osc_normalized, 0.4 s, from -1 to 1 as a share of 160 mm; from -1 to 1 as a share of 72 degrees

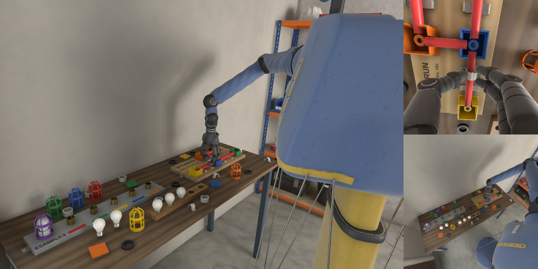R 516 -533 71, -1 -1 -100, -90 43 0, 18, tips 0 -21 176, 15 19 178, -15 20 178. Base. Camera 239 964 744, 21 -92 -32, -97 -23 5

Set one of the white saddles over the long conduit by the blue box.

[0.001, 0.000, -0.059, -0.002, 0.016, 0.021, 0.96, 0.000, 0.000, 0.000, 0.000, 0.000, 0.000, 0.000, 0.000, 0.000, 0.000, 0.000, 0.000]
